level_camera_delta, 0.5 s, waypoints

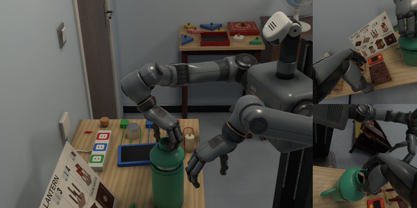R 8 770 1066, 0 100 1, 86 0 -51, 44, tips 17 13 124, 26 74 125, 6 74 125, -14 67 121. L 117 730 853, 1 100 0, 97 -1 23, 70, tips 17 -4 123, 28 -90 125, 6 -90 125, -16 -90 121. Camera 1818, -2 51 86, 100 4 0

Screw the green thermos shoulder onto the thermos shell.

R500515500500537499485t504538489i498476494m500485496r500500500 L501500500500500500501t500500500i500500500m500500500r500500500
